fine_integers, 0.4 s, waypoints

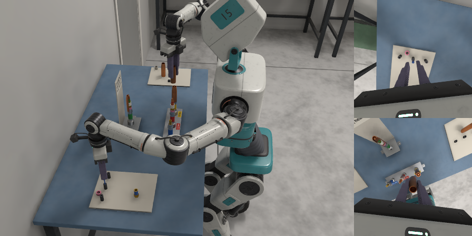R 347 -67 1116, 0 -1 -100, -47 -88 1, 26. L 532 447 938, 0 0 -100, 41 -91 0, 24. Base. Camera 78 1370 2008, 13 -77 -62, -98 -18 1
34746,-6675,111593,30392,-7512,33,2631,53203,44679,93847,-30694,-6571,-28,2394,0,0,0

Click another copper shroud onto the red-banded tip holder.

33763,181,109973,31347,-2176,69,21,53209,44684,93834,-30705,-6572,-25,2394,19,1,-5
